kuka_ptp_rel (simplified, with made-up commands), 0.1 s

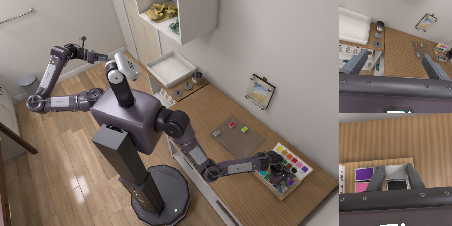R joints -15 33 48 67 1 -72 -105, 169 -791 60, -29 -49 -82, -86 51 0, 44. L joints 87 121 -56 121 -53 54 -78, 371 366 543, 57 -66 -48, -56 -75 36, 110. Torso joints 808. Base. Camera -377 -484 1260, 53 34 -78, 41 -90 -11

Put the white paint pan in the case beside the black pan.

R: PTP_REL {A1 0.20, A2 0.03, A3 -0.52, A4 -0.91, A5 0.12, A6 0.76, A7 0.30}
R: GRIP(39.1)
